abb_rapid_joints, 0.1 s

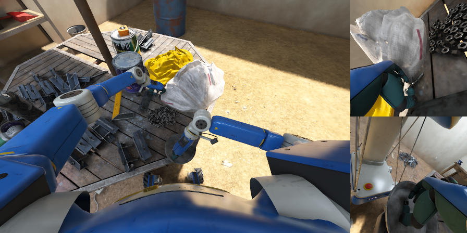R joints 25 43 -57 119 -106 72 120, 293 -46 15, 0 0 -100, -54 84 0, 12, tips 17 28 106, 18 66 107, 6 44 75. L joints 61 24 -68 41 -72 44 102, 697 67 4, 20 3 -98, -15 99 0, 10, tips 18 -30 106, 17 -66 109, 6 -43 74. Torso joints 419. Camera 122 -5 634, 53 -4 -85, -7 -100 0
T_ROB_R: MoveAbsJ [24.5,42.9,-56.8,119.1,-105.6,71.7,120.1], vmax, fine, tool0;
T_ROB_R: g_MoveTo 11.9;
T_ROB_R: Set_thumb [17.1,27.8,106.2];
T_ROB_R: Set_index [17.6,65.7,107.4];
T_ROB_R: Set_middle [6.3,43.7,74.6];
T_ROB_L: MoveAbsJ [61.2,24.4,-68.4,40.8,-71.8,44.3,102.1], vmax, fine, tool0;
T_ROB_L: g_MoveTo 9.7;
T_ROB_L: Set_thumb [17.8,-29.8,106.4];
T_ROB_L: Set_index [17.3,-65.5,108.6];
T_ROB_L: Set_middle [6.4,-43.4,74.2];
Set_torso [418.6];

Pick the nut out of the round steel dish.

T_ROB_R: MoveAbsJ [24.2,42.7,-57.2,118.2,-105.9,71.2,119.3], vmax, fine, tool0;
T_ROB_R: Set_thumb [17.1,27.7,106.3];
T_ROB_R: Set_index [17.4,65.5,107.9];
T_ROB_R: Set_middle [6.3,43.7,74.9];
T_ROB_L: MoveAbsJ [60.8,23.1,-68.1,38.5,-71.4,44.3,100.5], vmax, fine, tool0;
T_ROB_L: g_MoveTo 9.5;
T_ROB_L: Set_thumb [18.0,-29.5,105.9];
T_ROB_L: Set_index [17.3,-64.9,107.6];
T_ROB_L: Set_middle [6.4,-43.5,74.4];
